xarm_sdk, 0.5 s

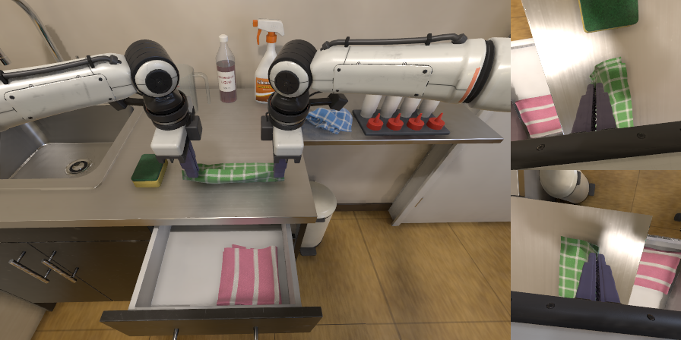R 532 -55 975, 17 0 -98, -98 -1 -17, 3. L 531 147 976, 17 0 -98, 98 0 17, 3. Base. Head 0 46. Camera 151 0 1371, 70 0 -72, 0 -100 0
right.set_servo_cartesian([531.7, -54.5, 975.3, -170.0, 0.0, -89.7])
right.set_gripper_position(17)
left.set_servo_cartesian([531.4, 146.8, 975.6, 170.0, 0.1, 90.1])
left.set_gripper_position(19)
base.move(0.0, 0.0, 0.0)
head.move(0.0, 45.9)

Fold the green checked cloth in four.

right.set_servo_cartesian([512.3, -55.0, 957.5, -171.7, 0.0, -89.7])
right.set_gripper_position(21)
left.set_servo_cartesian([512.8, 147.1, 957.7, 171.5, 0.1, 90.2])
left.set_gripper_position(22)
base.move(0.2, 0.0, 0.0)
head.move(0.0, 45.8)
